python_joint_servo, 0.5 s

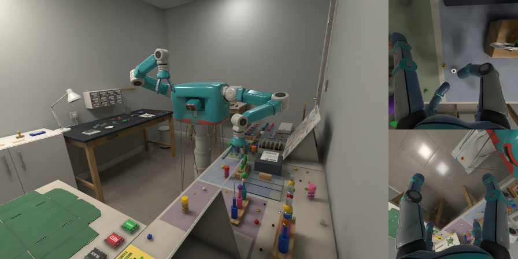R joints 107 36 -50 96 115 -114 2, 349 -60 398, 0 0 -100, 0 100 0, 126, tips 0 -73 123, 72 0 123, 0 72 123, -72 0 123. L joints 21 85 -36 121 -102 76 87, 335 425 30, 0 -1 -100, 69 72 0, 24, tips 0 19 111, 94 0 110, 0 -18 111, -92 0 112. Torso joints 424. Base. Camera 1261 728 496, -81 -51 -29, -53 85 -5
right.servo_j([1.873, 0.631, -0.870, 1.678, 2.003, -1.987, 0.043])
right.gripper.move(0.126)
right.move_thumb(0.000, -0.073, 0.123)
right.move_index(0.072, 0.000, 0.123)
right.move_middle(0.000, 0.072, 0.123)
right.move_ring(-0.072, 0.000, 0.123)
left.servo_j([0.372, 1.490, -0.631, 2.112, -1.782, 1.333, 1.511])
left.gripper.move(0.024)
left.move_thumb(0.000, 0.019, 0.111)
left.move_index(0.094, 0.000, 0.110)
left.move_middle(0.000, -0.018, 0.111)
left.move_ring(-0.092, 0.000, 0.112)
torso.move(0.424)
base.move(0.000, 0.000, 0.000)

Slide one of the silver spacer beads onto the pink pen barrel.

left.servo_j([0.358, 1.454, -0.656, 2.087, -1.828, 1.315, 1.507])
left.move_thumb(0.000, 0.020, 0.110)
left.move_index(0.097, 0.000, 0.107)
left.move_middle(0.000, -0.019, 0.111)
left.move_ring(-0.096, 0.000, 0.108)
